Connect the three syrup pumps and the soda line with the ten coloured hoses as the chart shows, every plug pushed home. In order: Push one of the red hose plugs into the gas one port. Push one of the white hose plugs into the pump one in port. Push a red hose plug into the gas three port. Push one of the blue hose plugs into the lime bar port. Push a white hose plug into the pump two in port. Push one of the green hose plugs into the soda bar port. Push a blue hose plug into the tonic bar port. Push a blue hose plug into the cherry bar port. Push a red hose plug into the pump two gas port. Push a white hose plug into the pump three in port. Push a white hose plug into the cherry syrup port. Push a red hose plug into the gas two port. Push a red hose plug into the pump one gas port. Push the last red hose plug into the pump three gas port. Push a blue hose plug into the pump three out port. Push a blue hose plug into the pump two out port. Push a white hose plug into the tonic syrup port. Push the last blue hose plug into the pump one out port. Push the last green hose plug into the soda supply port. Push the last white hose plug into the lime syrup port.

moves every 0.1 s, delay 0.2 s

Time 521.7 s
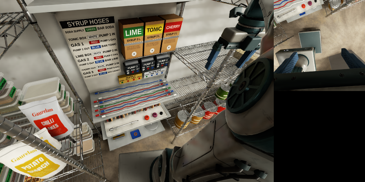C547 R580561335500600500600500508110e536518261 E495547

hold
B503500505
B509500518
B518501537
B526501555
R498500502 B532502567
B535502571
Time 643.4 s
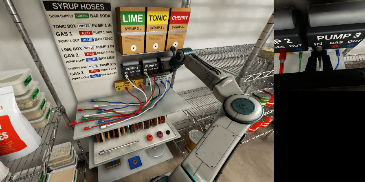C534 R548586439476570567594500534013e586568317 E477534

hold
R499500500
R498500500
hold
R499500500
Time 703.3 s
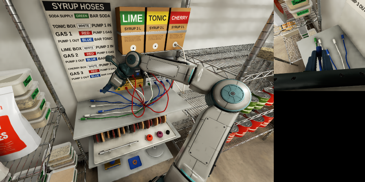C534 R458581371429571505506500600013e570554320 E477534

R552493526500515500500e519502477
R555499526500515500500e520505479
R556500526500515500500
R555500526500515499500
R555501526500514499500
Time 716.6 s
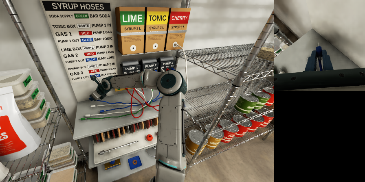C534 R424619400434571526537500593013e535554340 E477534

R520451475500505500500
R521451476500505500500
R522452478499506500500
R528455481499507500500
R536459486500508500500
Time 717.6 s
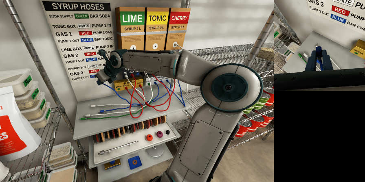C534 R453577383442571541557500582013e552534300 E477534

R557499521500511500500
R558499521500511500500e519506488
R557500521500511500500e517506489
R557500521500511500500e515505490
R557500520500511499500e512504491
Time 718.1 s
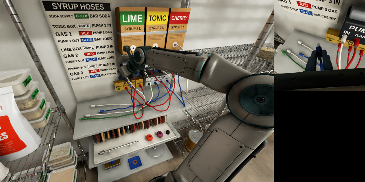C534 R481575392450571551572500570013e562535292 E477534

R557500520500511499500e511504492
R557500521500511500500e509505494
R556501521500511500500e508505497
R556504523500512500500e507505500
R553510526500512499500
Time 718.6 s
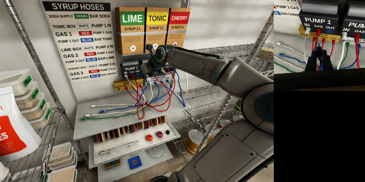C534 R509576402461571559583500555013e569538288 E477534

R549515528501511499500
R538519527501509500500
R529521525500508500500
R518518520500506500500
R510514513
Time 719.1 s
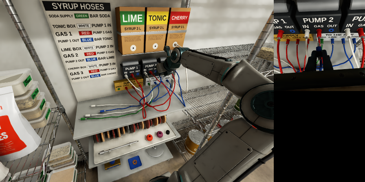C534 R534581415472571565592500539013e572541291 E477534

R505507506
R501503502500501500500
hold
hold
hold
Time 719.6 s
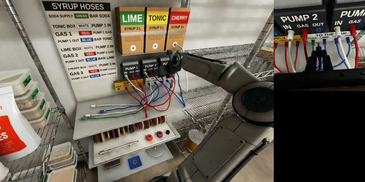C534 R539587421476571566594500534013e572542296 E477534

R499498510
R497496520
R495497524
R494498519
R495499514
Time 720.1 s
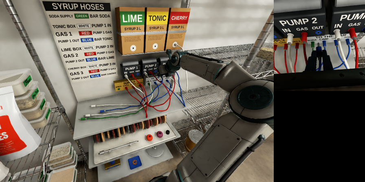C534 R539587424476571566594500533013e572543299 E477534

R496500512
R497500510
R497499509
R496499509
R496499511
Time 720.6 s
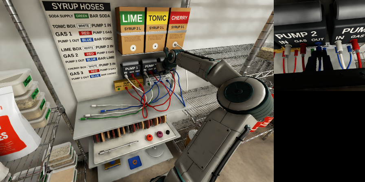C534 R536586432476571566594500533013e570545307 E477534

R496499511
R497500512502500500500
R497499510
R498499510
hold
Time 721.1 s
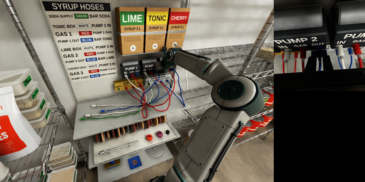C534 R535586435476572565594500534013e569547311 E477534

R498499510
hold
R497499510
hold
R499500507
R502500501
R503500498
hold
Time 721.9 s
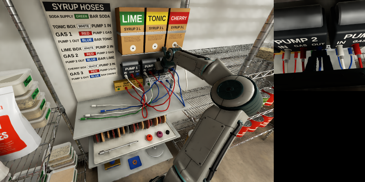C534 R535586435477572565594500534013e568547311 E477534

hold
R502500499
hold
R502500499500500500514
R502500500500500500511
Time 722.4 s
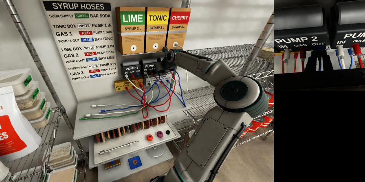C534 R536587434476571567594500534013e570546309 E477534

hold
R499500501
hold
R498500500
hold
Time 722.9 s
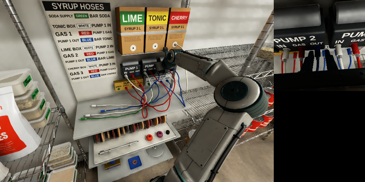C534 R536587434476570567594500534027e570546309 E477534

hold
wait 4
R499500500
hold
hold
hold
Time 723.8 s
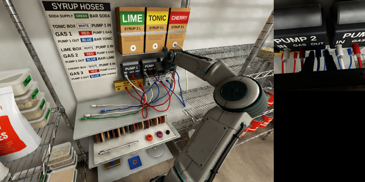C534 R536587434476570567594500534024e569546309 E477534

R503491490
R504481479
R498474465500497500500
R486476458500493500494
R473482453499489499500
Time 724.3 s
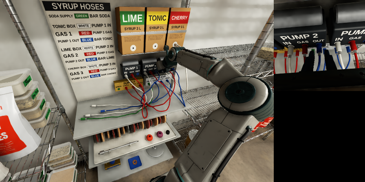C534 R537582429476570567594500534024e570544305 E477534

R463488453499487500500
R456494457499485500500
R452497460500484500500
R448499464500482500500
R444501469500481500500e510508507
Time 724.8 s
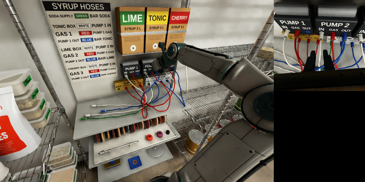C534 R523575409465571562587500549018e571540289 E477534

R442504476499479500500e508510519
R441506481499479500500e504510527
R441508483499479500500
R443508484500479501500
R443508485500479501500
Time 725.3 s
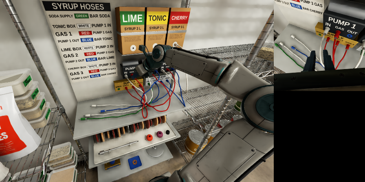C534 R493576394446571545564499577018e574543293 E477534

R443508485500479500500
R442508485500479500500
R443509486500479500500
R444514490500480501500
R446521495500481500500
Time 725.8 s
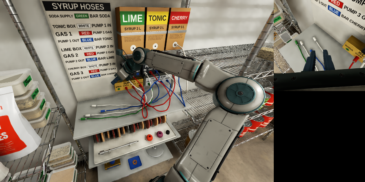C534 R464580386433571523532500595018e569547312 E477534

R451530502500483500500
R458537509500486500500e474529547
R467544516500490501500
R474547521500492501500
R480544520500494500500
